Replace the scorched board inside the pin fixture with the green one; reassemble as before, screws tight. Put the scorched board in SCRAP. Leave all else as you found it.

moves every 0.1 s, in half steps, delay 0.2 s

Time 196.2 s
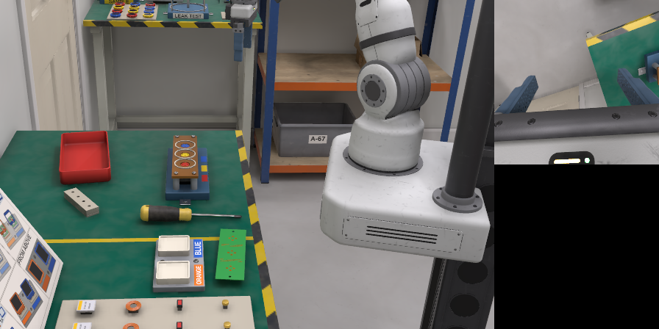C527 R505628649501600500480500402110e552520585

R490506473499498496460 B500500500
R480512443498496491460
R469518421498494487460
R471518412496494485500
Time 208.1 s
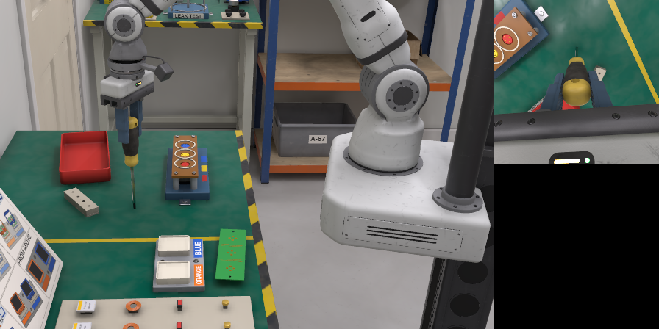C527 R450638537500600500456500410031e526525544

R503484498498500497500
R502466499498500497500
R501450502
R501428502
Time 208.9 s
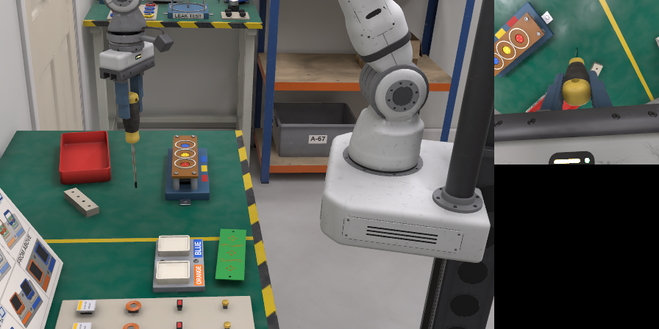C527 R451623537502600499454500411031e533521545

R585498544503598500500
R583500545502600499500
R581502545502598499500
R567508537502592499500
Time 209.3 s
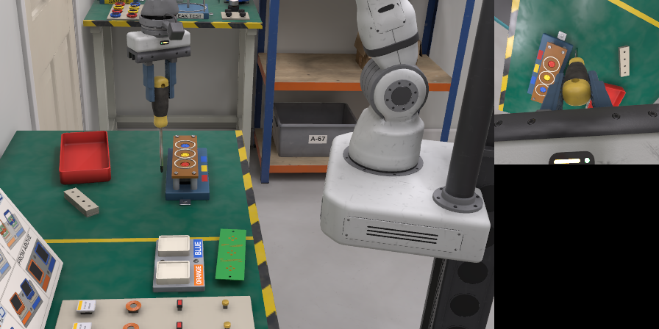C527 R466619545500600499411500455031e547514548

R551512525502580499500
R524510512500548500500
R508504504500518500500
hold
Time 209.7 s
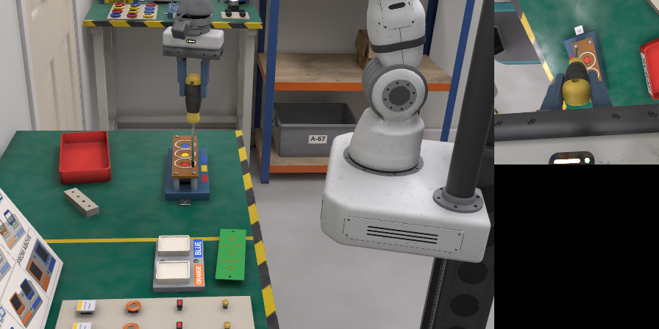C527 R480621553501600500402501521031e559511550

hold
R495502494
R493504490501500502500
R494506492
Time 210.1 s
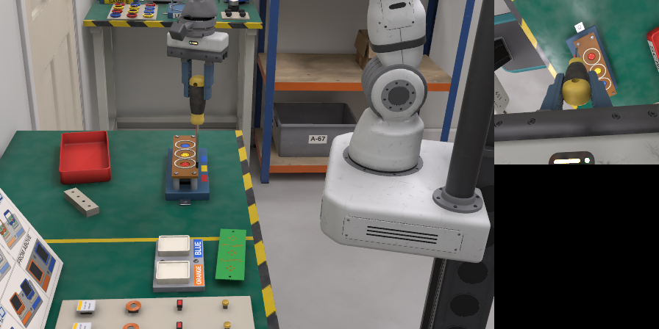C527 R481621553501600500404501528031e560511550

R498506497
R500508500
R500508500
R500508500
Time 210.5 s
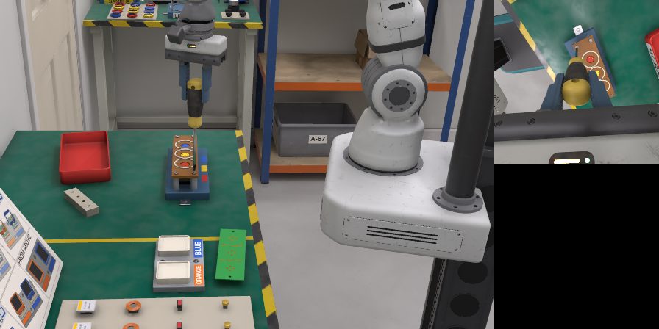C527 R480622552500600500404500528031e558512550

R500510500
hold
hold
R498512501500494500500
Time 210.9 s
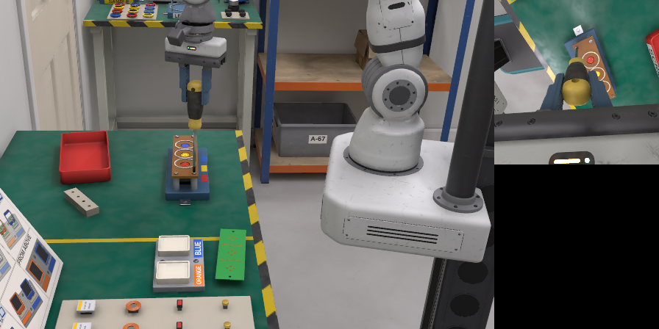C527 R480623552500600500404500528031e558512550

R498512501500486500500
R498514501500474500500
R498514501500460500500
R498514501500444500500
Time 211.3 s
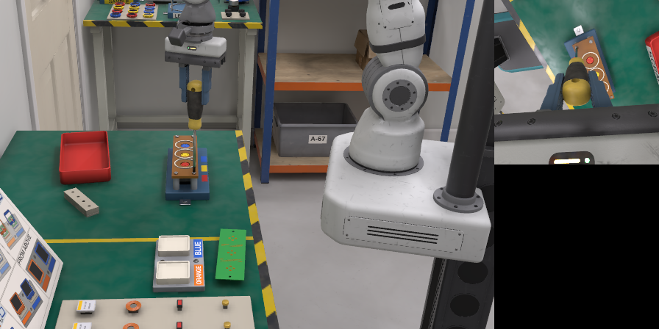C527 R480623552500600500403500524031e557512550

R498512501500428500500
R498510501501410502500
R497510500501394502500
R497510500503384500500
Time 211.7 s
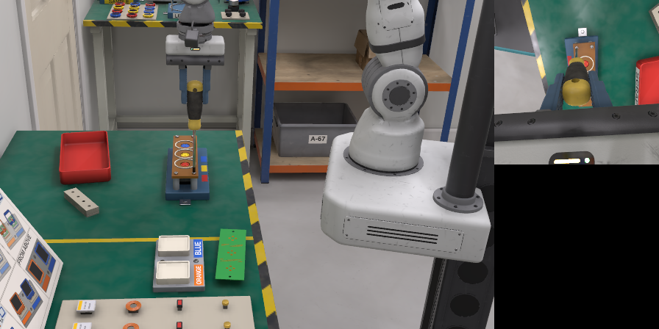C527 R480624552500600500401500485031e557512550

R497510500502382499500
R497510500500384500500
R497510500501384502500
R499510498501384502500
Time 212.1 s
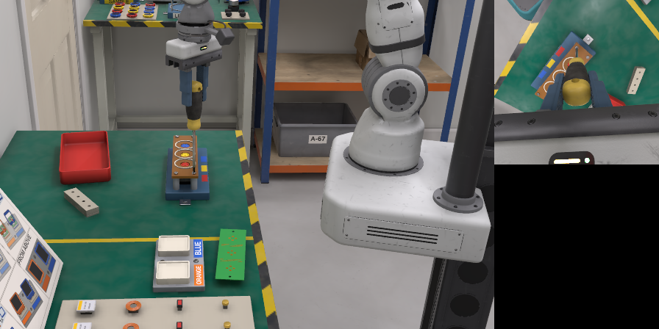C527 R480624552500600500443500418031e557512550

R498510497501384502500
R498512497500384500500
R499512498500382500500
R500512497501382502500
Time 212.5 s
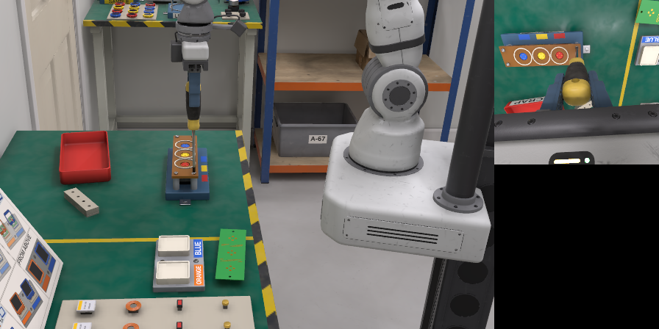C527 R479624551500600500523500403031e557512550

R500512497501384502500
R500512497500384500500
R502512499500384500500
R502512499500384500500
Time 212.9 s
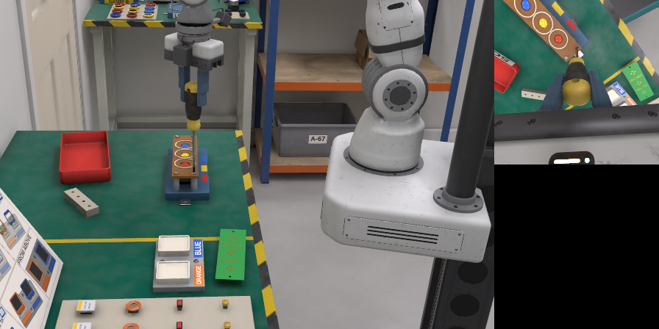C527 R480624551500600500588500453031e556512550

R503512498501382502500
R502512499500382500500
R503512500500384500500
R501512502500384500500
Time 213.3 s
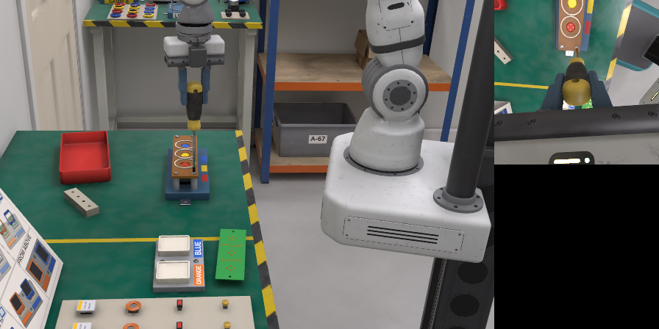C527 R480624551500600500594499535031e557512550

R503512500500390500500
R501512502500430500500
hold
R500512500500494500500
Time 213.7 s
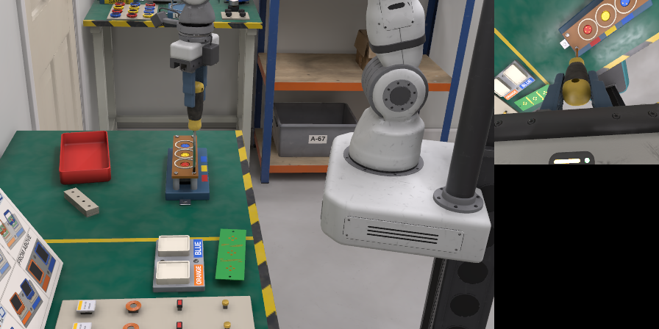C527 R480624551500600500537500593031e557512550

R500512500500498500500
hold
R500510500
R500502500
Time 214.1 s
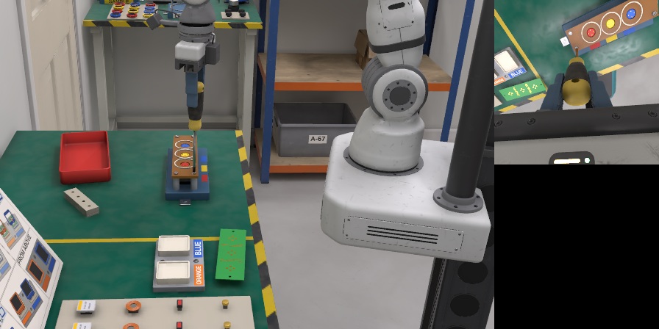C527 R480624551500600500526500597031e557512550

R500492500500508500500
R499490498500548500500
R499492498500590500500
R499498498499612498500
R499500498497616500500
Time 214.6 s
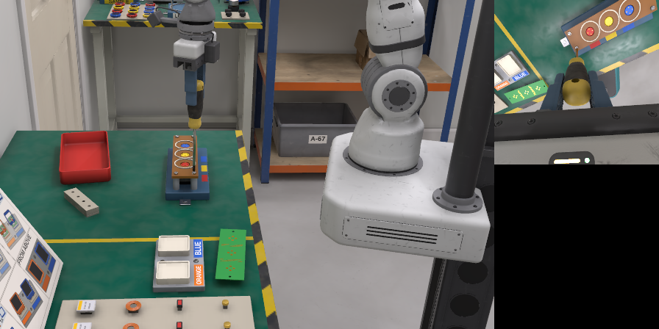C527 R480622551500600500539500592031e558512550

R499500498500616500500
R499500498500616500500
R497500500500616500500
R498500501500616500500
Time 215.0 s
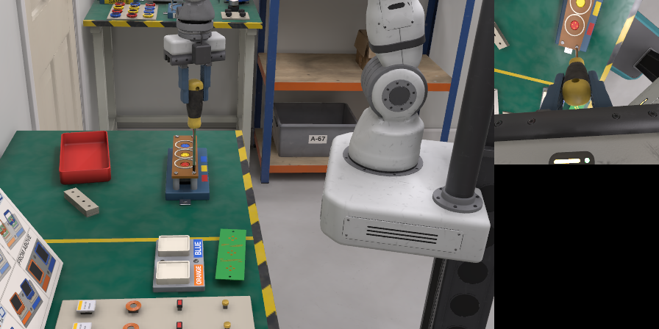C527 R480622551500600500595500532031e558512550

R500498503500616500500
R498500501498618501500
R498500501498618501500
R500500503499616498500
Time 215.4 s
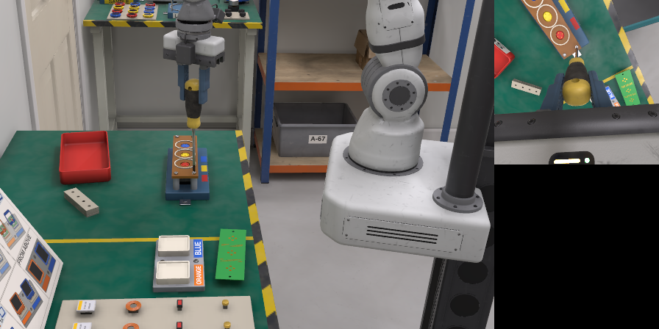C527 R480622551500600500587500450031e558512550

R500500503499616498500
R500500503498616501500
R501498502498616501500
R501498502500618500500
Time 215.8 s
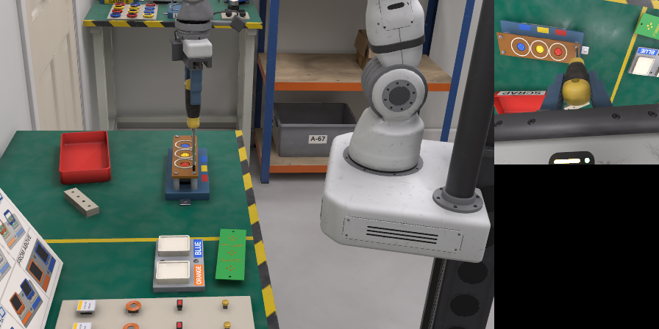C527 R479622551500600500518500402031e557512550

R501500502500618500500
R501500502500616500500
R504500502498616501500
R503500500498616501500
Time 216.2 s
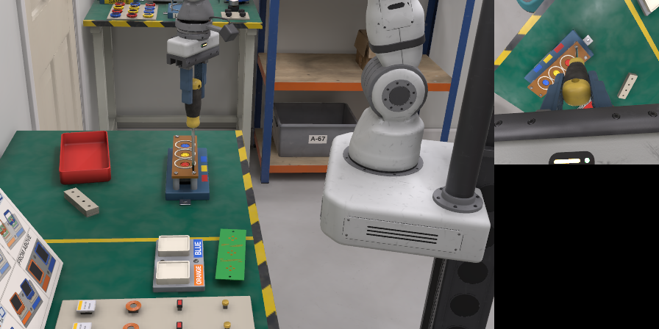C527 R479622552500600500437500422031e558512550

R503502500497618500500
R502504499499610498500
R501508502500568500500
R500510500501526502500
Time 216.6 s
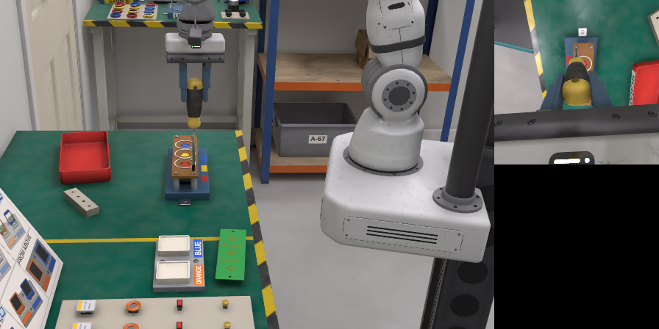C527 R480623552500600500400500497031e558512550

R500508500
hold
R498508501500498500500
hold
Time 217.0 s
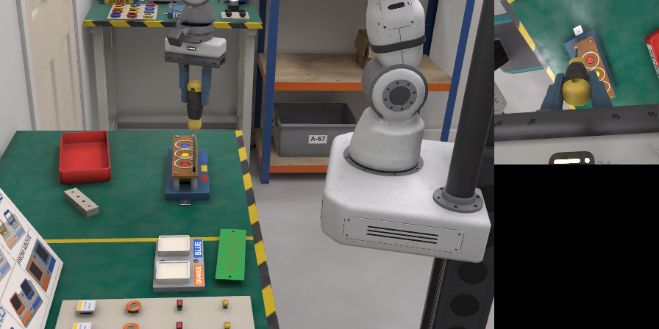C527 R480624552500600500404500528031e557512550

hold
R498506501500452500500
R497504500501404502500
R497504500501384502500
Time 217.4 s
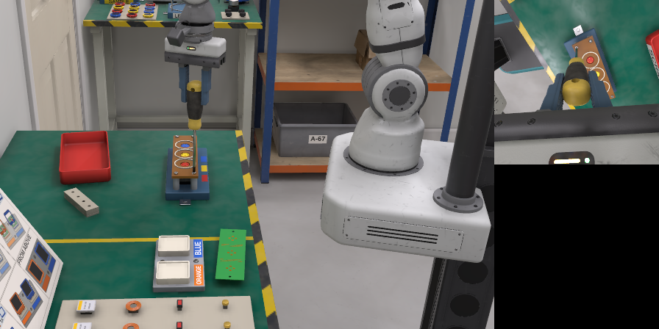C527 R480624552500600500404500528031e557512550

R497504500501380502500
R497504500500380500500
R496504498500382500500
R496504498501382502500
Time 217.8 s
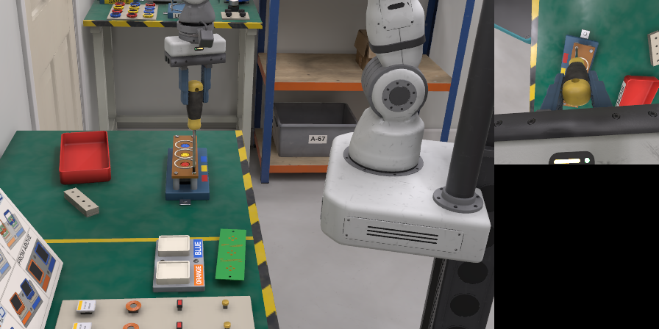C527 R480624552500600500411500454031e557512550

R498504497501380502500
R498504497501380502500
R498504497500380500500
R499504498500380500500
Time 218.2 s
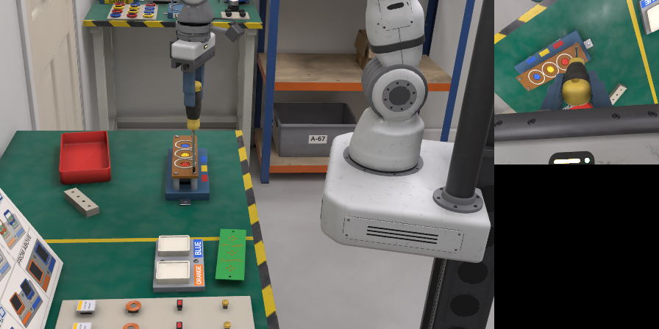C527 R479624551500600500477500403031e557512550

R500504497501382502500
R502504496501382502500
R500504497500380500500
R502504499500380500500
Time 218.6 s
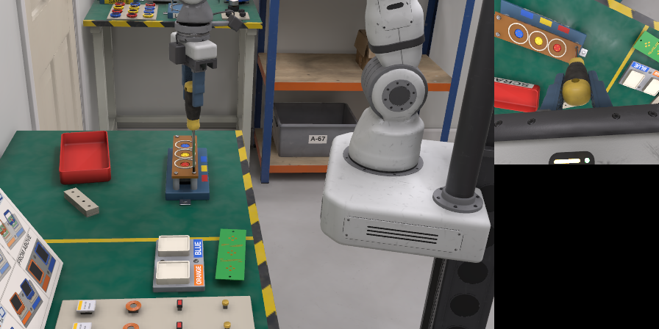C527 R479623551500600500559500419031e557512550

R502504499500380500500
R503504498500380500500
R502504499500382500500
R503504500500382500500
